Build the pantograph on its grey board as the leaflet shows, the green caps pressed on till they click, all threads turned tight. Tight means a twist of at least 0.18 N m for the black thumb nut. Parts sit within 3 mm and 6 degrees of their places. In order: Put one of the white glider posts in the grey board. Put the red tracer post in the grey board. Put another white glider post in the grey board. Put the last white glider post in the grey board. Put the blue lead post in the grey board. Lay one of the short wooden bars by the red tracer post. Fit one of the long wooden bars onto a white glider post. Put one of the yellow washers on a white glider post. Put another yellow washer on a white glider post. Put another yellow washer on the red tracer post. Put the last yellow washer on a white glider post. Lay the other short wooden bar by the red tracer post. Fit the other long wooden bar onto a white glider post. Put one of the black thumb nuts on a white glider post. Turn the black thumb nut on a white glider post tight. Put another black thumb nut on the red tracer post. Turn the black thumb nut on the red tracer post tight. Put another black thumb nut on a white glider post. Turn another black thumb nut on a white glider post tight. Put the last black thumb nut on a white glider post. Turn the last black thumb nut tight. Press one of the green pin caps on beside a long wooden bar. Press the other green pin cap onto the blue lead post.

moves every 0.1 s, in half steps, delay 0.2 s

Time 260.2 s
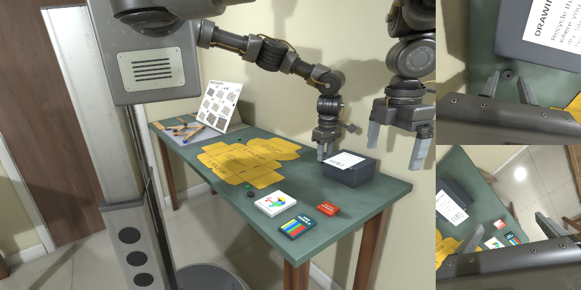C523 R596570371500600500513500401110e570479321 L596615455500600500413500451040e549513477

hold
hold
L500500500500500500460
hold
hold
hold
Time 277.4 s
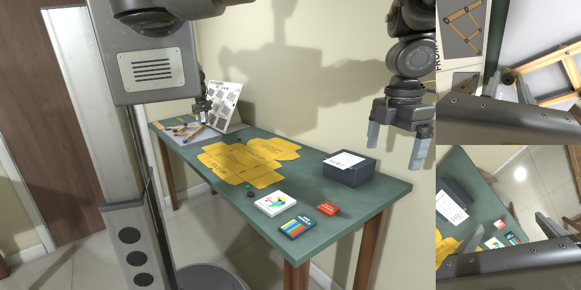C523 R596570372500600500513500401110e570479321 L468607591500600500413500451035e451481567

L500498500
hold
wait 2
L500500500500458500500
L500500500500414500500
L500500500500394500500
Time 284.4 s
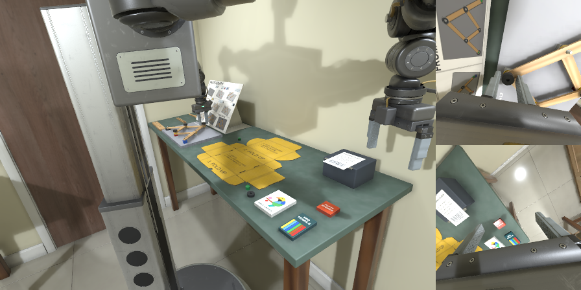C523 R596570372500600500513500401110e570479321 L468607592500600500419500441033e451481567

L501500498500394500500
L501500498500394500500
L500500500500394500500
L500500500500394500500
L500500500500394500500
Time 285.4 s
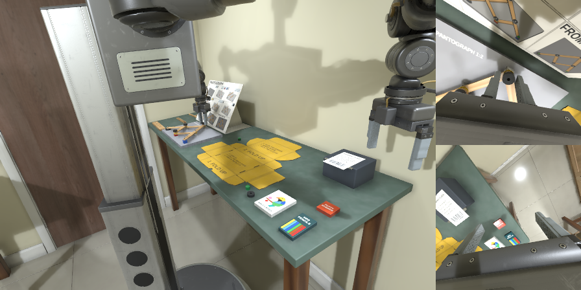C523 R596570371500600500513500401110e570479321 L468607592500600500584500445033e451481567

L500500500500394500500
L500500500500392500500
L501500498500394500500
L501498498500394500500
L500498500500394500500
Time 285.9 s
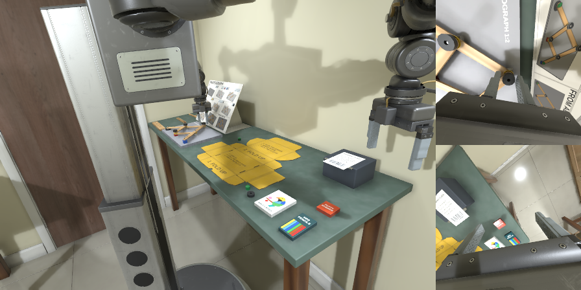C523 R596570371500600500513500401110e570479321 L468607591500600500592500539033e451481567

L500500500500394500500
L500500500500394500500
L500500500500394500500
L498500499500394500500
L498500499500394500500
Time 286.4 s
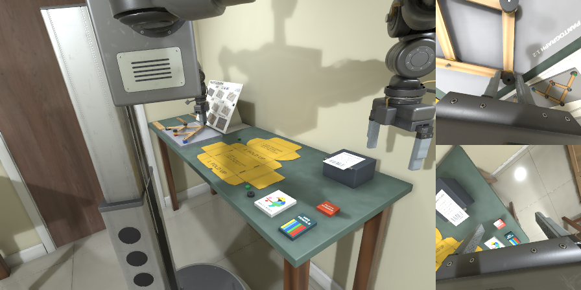C523 R596570371500600500513500401110e570479321 L468607592500600500520500598033e451481567

L500498500500400500467
L500498500500434500500
L500500500500468500500
hold
hold
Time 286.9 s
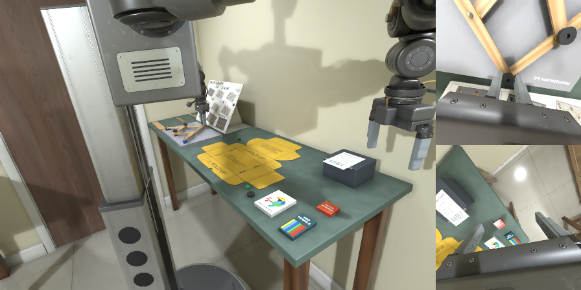C523 R596570371500600500513500401110e570479321 L468607591500600500452500588024e451481567

hold
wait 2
L500500500500542500500
L500500500500586500500
L500500500500606500500
L501500498500606500500
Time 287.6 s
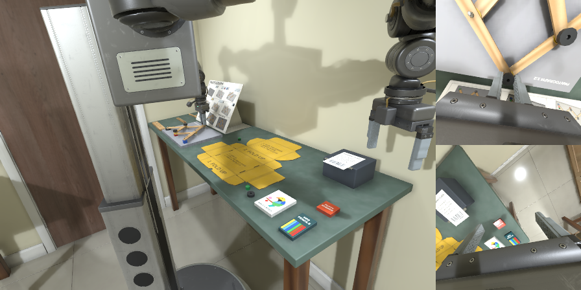C523 R596570371500600500513500401110e570479321 L468607592500600500470500595023e451481567

L501500498500606500500
L501500498500606500500
L501500498500606500500
L501500498500608500500
L499500497498606499500
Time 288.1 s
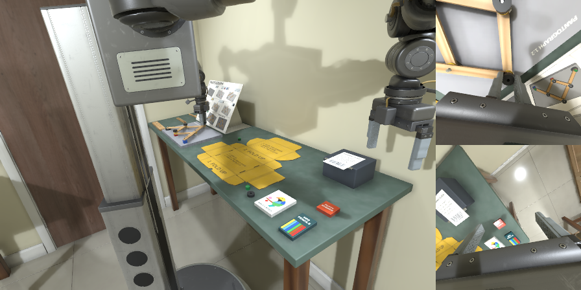C523 R596570372500600500513500401110e570479321 L468607592500600500562500578023e451481567

L499500497498606499500
L499500497499606502500
L499500497499608502500
L499500497500606500500
L499500497498606499500
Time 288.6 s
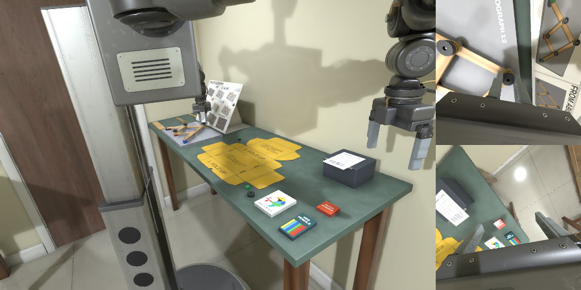C523 R596570372500600500513500401110e570479321 L468607592500600500600500492023e451481567

L499500497500606500500
L499500497500606500500
L499500497499608502500
L498500499499608502500
L498500499497606501500
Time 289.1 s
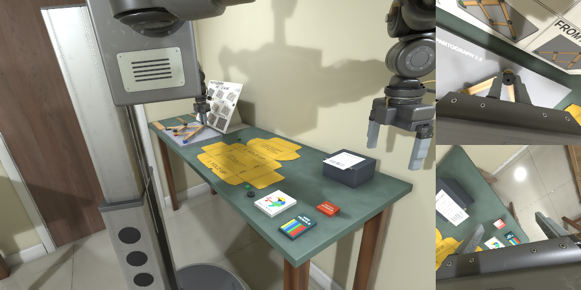C523 R596570372500600500513500401110e570479321 L468607592500600501550501413023e451481567

L498500499500606500500
L498500499500606500500
L498500499500606500500
L498500499499606502500
L498500499499600502510
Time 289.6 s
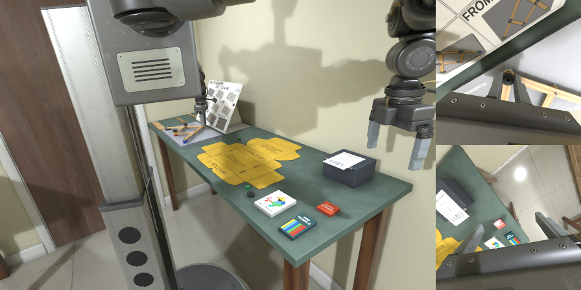C523 R596570371500600500513500401110e570479321 L468607591500600500456501410023e451481567

L498500499500568500500
L498500499500532500500
hold
hold
hold
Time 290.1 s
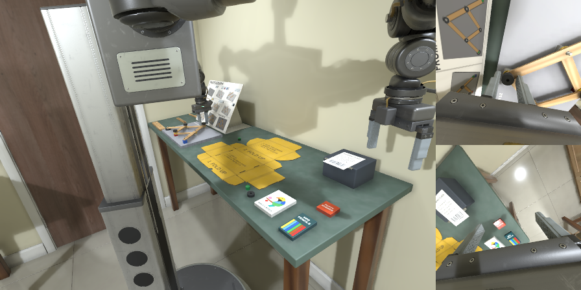C523 R596570371500600500513500401110e570479321 L468607591500600500413500452033e452481567

hold
hold
L500500500500456500500
L500500500500414500500
L500500500500396500500
L500500500500394500500
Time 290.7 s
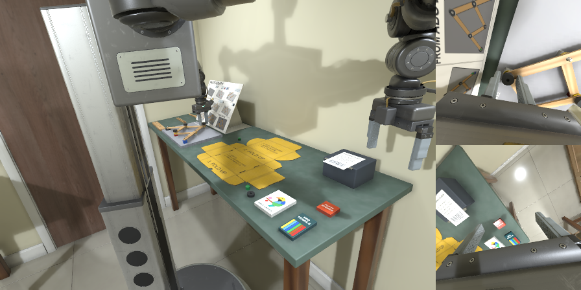C523 R596570371500600500513500401110e570479321 L468607591500600500431500427033e452481567

L500500500500392500500
L500498500500394500500
L500498500500394500500
L500500500500394500500
L500500500500394500500
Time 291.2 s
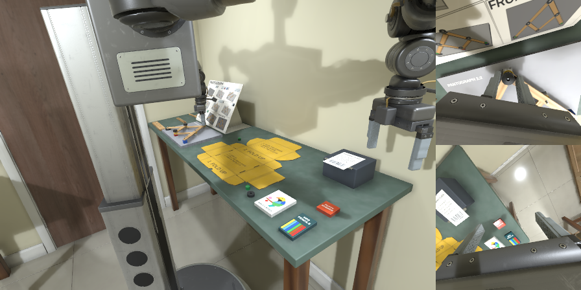C523 R596570371500600500513500401110e570479321 L468607592500600500521500402033e451481567

L500500500500394500500
L500500500502394501500
L498500499502394501500
L499500497500394500500
L500498500500394500500
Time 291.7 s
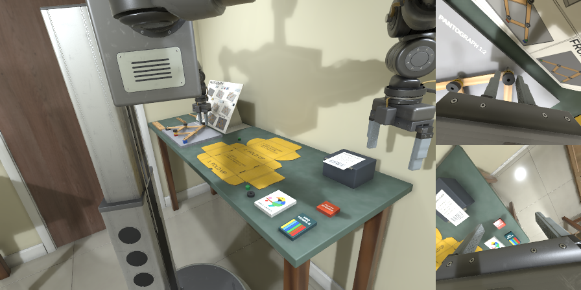C523 R596570371500600500513500401110e570479321 L468607592500600500593500462033e451481567

L500498500500392500500
L500500500500394500500
L501500498500394500500
L500500500500394500500
L500500500500394500500
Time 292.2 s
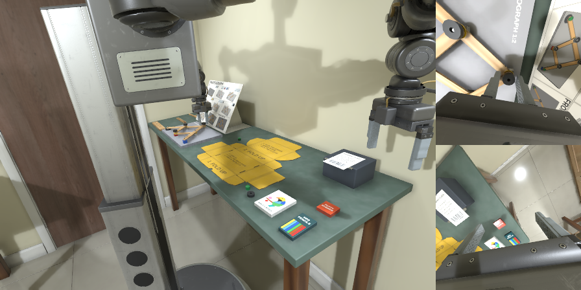C523 R596570371500600500513500401110e570479321 L468607591500600500583500555033e451481567

L500500500500394500500
L500500500500394500500
L500498500500392500500
L501498498500394500500
L500500500500400500467
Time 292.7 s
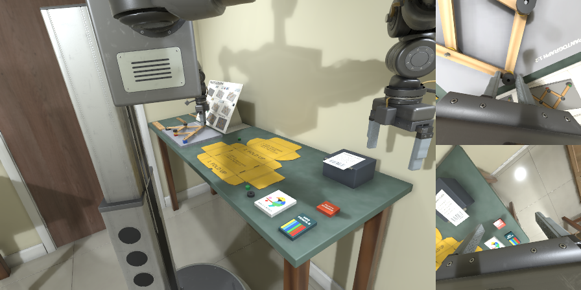C523 R596570371500600500513500401110e570479321 L468607592500600500501500600033e451481567

L498500499500432500500
L498500499500468500500
L500500500500490500500
hold
hold
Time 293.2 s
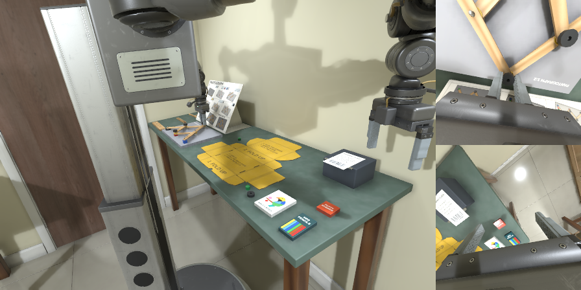C523 R596570371500600500513500401110e570479321 L468607592500600500451500587024e451481567

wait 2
L500500500500544500500
L500500500500586500500
L500500500500604500500
L501500498500602500500
L501500498500578500500
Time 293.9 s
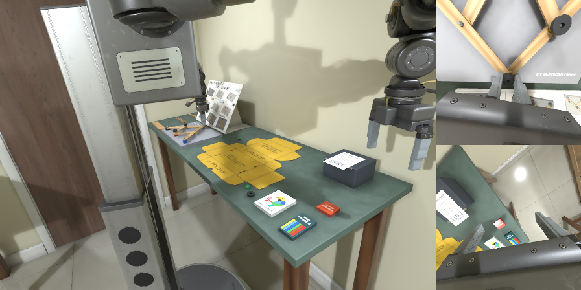C523 R596570371500600500513500401110e570479321 L468607592500600500489500599024e451481567

L501500498500552500500
L501500498500538500500
L501500498498536499500
L501500498498536499500
L501500498500540500500
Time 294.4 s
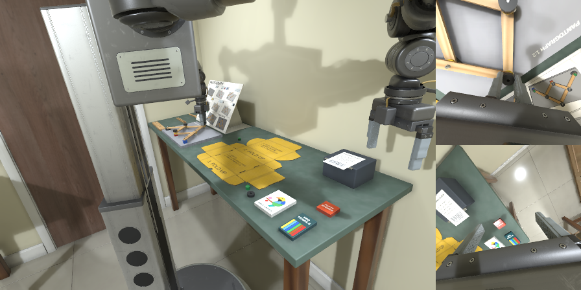C523 R596570372500600500513500401110e570479321 L468607592499600500546500589024e451481567

L499500497500562500500
L499500497500588500500
L499500497498602499500
L501500498498602499500
L500500500500578500500
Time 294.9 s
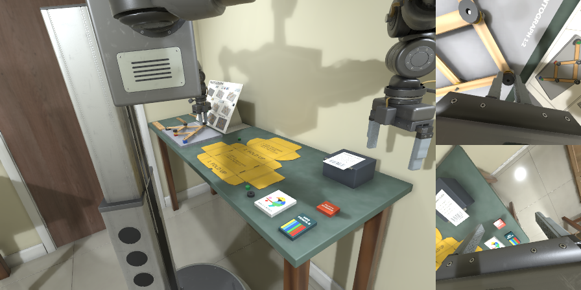C523 R596570372500600500513500401110e570479321 L468607592500600500587500549024e451481567

L500500500500552500500
L500500500500538500500
L500500500500536500500
L500500500500534500500
L498500499500540500500
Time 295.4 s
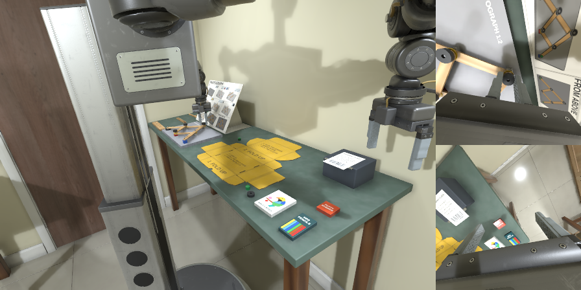C523 R596570371500600500513500401110e570479321 L468607592500600500600500493024e451481567

L498500499500564500500
L501500498500590500500
L501500498500602500500
L501500498498600499500
L498500499498578499500
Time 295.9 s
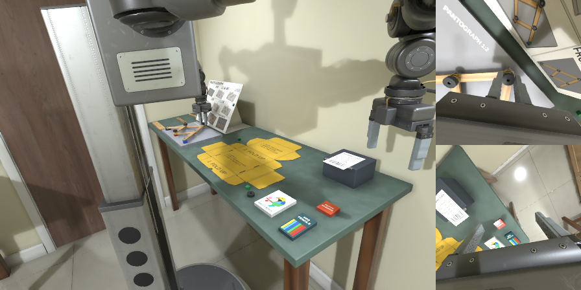C523 R596570371500600500513500401110e570479321 L468607592499600501579501439024e452481567

L499500497500552500500
L499500497500538500500
L499500497500536500500
L498500499497536501500
L498500499497540501500
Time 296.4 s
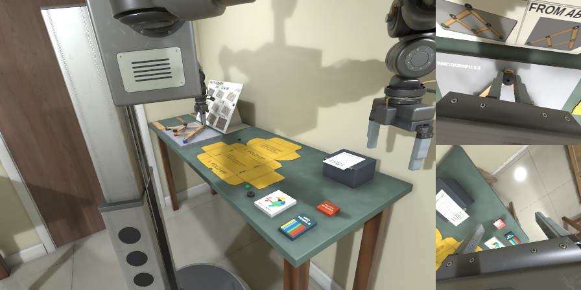C523 R596570372500600500513500401110e570479321 L468607592500600501533501405024e452481567

L499500497500562500500
L499500497500588500500
L499500497499602502500
L498500499499606502500
L498500499498606499500
